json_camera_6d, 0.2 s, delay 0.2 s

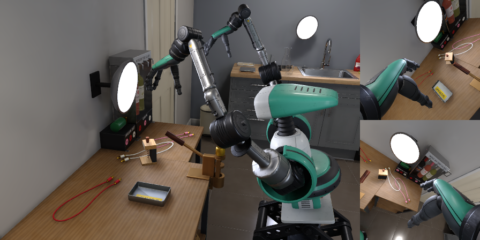R 181 -316 1393, -2 93 37, -94 -14 32, 96, tips 15 -12 123, 21 106 124, 4 106 125, -13 107 122, -28 104 102. L -52 -112 1060, -2 95 32, 83 20 -51, 96, tips 15 12 123, 21 -106 124, 4 -106 125, -13 -107 122, -28 -104 102. Base. Camera 720, 2 -93 -37
{"right": {"position": [0.181, -0.316, 1.393], "rotation": [-0.349, 0.339, -0.874, -0.937, -0.141, 0.320], "gripper": 0.096, "thumb": [0.015, -0.012, 0.123], "index": [0.021, 0.106, 0.124], "middle": [0.004, 0.106, 0.125], "ring": [-0.013, 0.107, 0.122], "little": [-0.028, 0.104, 0.102]}, "left": {"position": [-0.052, -0.112, 1.060], "rotation": [0.550, -0.256, 0.795, 0.834, 0.197, -0.515], "gripper": 0.096, "thumb": [0.015, 0.012, 0.123], "index": [0.021, -0.106, 0.124], "middle": [0.004, -0.106, 0.125], "ring": [-0.013, -0.107, 0.122], "little": [-0.028, -0.104, 0.102]}, "base": [0.000, 0.000, 0.000]}

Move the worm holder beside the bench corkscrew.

{"right": {"position": [0.182, -0.316, 1.393], "rotation": [-0.349, 0.339, -0.874, -0.937, -0.141, 0.319], "gripper": 0.096, "thumb": [0.015, -0.012, 0.123], "index": [0.021, 0.106, 0.124], "middle": [0.004, 0.106, 0.125], "ring": [-0.013, 0.107, 0.122], "little": [-0.028, 0.104, 0.102]}, "left": {"position": [-0.129, -0.046, 1.213], "rotation": [0.792, -0.172, 0.585, 0.609, 0.280, -0.742], "gripper": 0.096, "thumb": [0.015, 0.012, 0.123], "index": [0.021, -0.106, 0.124], "middle": [0.004, -0.106, 0.125], "ring": [-0.013, -0.107, 0.122], "little": [-0.028, -0.104, 0.102]}, "base": [0.000, 0.000, 0.000]}
